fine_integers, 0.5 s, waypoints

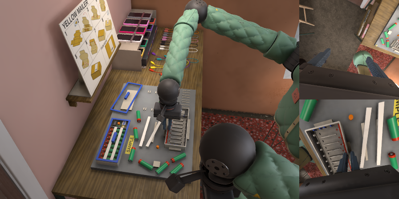R 707 55 49, 0 0 -100, 99 -13 0, 10. L 631 536 325, 0 0 -100, 0 -100 0, 110. Camera 741 786 865, 4 -74 -67, -100 -4 -2
70718,5470,4930,-23574,-20693,-26,1019,63071,53602,32468,31404,6,-30,11000

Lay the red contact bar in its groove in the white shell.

70286,6711,7159,-24361,-19758,27,2118,63049,53615,32528,31408,11,-4,11000
